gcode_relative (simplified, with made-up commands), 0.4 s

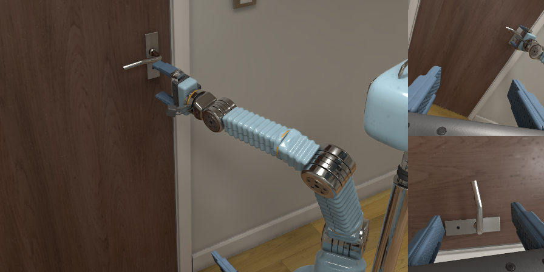R 620 -294 1012, 90 -44 6, 0 13 99, 94. L 337 287 943, 73 -68 -7, -64 -71 29, 94. Camera 108 1007 1783, 23 -79 -57, -96 -29 1

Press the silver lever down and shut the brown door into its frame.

T1 G91 G1 X-5.6 Y2.3 Z-0.3 A0.0 B0.0 C0.0 S94.0
T2 G91 G1 X-0.1 Y0.0 Z0.0
